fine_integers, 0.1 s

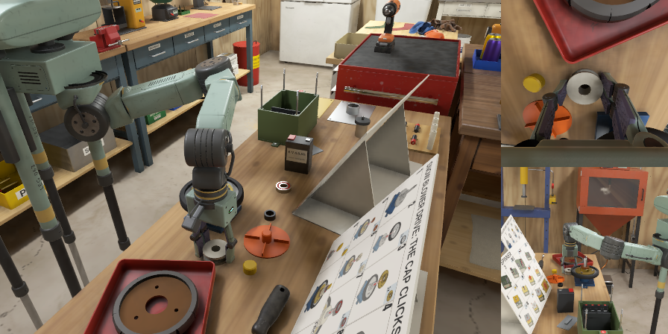R 652 -264 19, 0 0 -100, -97 24 0, 54. Base. Camera 856 -794 570, -20 83 -53, 98 22 -2
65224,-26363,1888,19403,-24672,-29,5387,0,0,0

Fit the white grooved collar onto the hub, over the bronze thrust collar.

65225,-26363,2088,19401,-24669,-20,4466,2,7,0
